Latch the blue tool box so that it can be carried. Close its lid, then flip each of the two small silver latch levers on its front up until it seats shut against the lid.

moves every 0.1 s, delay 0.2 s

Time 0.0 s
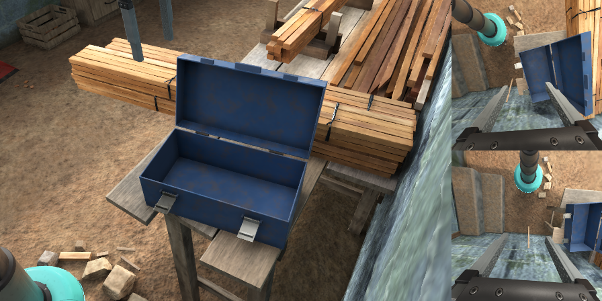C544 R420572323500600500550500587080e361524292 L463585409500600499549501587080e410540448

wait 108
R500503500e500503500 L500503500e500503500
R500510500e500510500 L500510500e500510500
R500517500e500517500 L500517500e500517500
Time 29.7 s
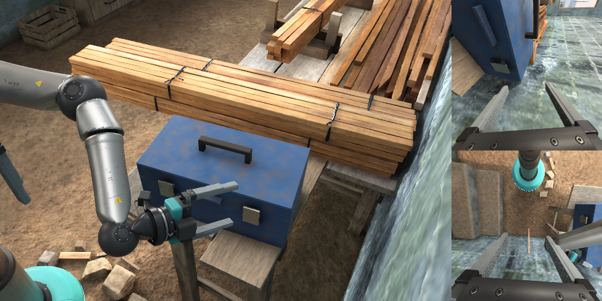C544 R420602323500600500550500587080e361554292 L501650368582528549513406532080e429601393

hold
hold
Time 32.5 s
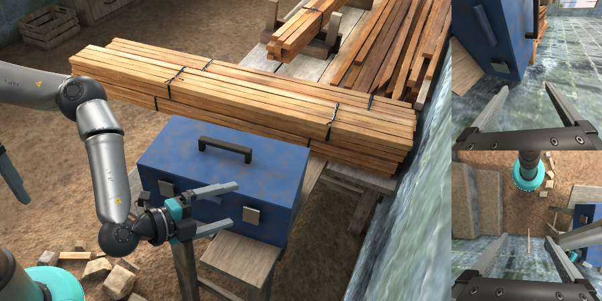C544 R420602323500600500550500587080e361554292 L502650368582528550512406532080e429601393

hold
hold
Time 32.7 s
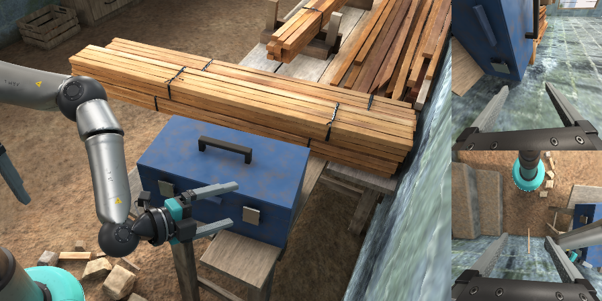C544 R420602323500600500550500587080e361554292 L502650368582528550512406532080e429601393

hold
hold
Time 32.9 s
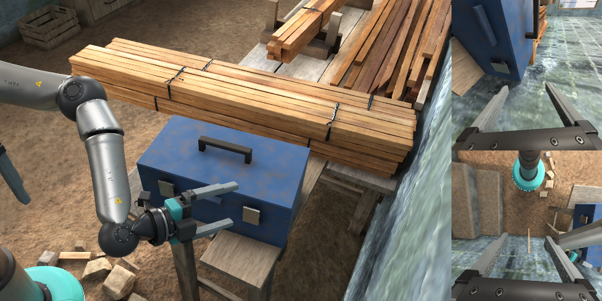C544 R420602323500600500550500587080e361554292 L502650368582528550512406532080e429601393

hold
hold
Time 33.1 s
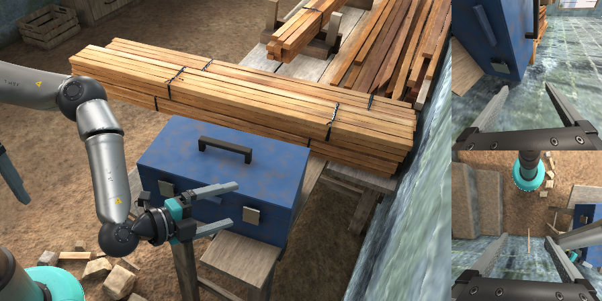C544 R420602323500600500550500587080e361554292 L502650368582528550512406532080e429601393

hold
hold
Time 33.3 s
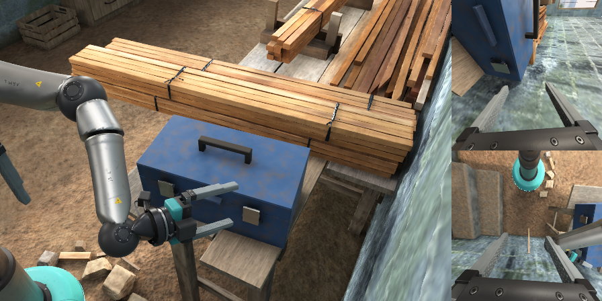C544 R420602323500600500550500587080e361554292 L502650368582528550512406532080e429601393

hold
hold
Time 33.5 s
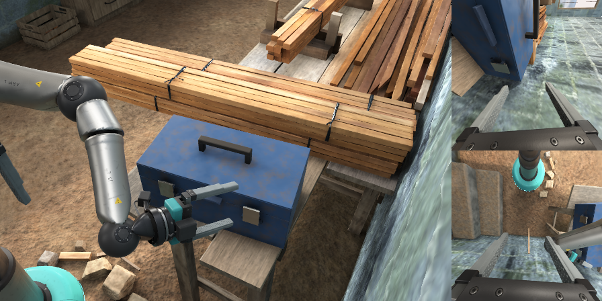C544 R420602323500600500550500587080e361554292 L502650368582528550512406532080e429601393

hold
hold
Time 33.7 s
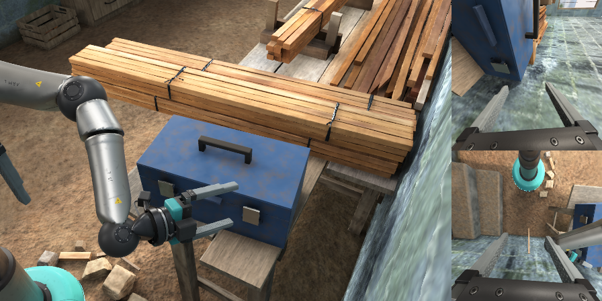C544 R420602323500600500550500587080e361554292 L502650368582528550512406532080e429601393

hold
hold
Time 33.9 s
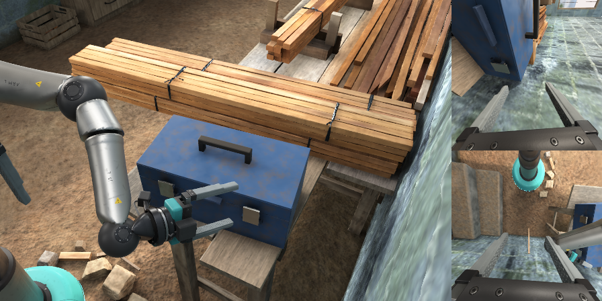C544 R420602323500600500550500587080e361554292 L502650368582528550512406532080e429601393

hold
hold
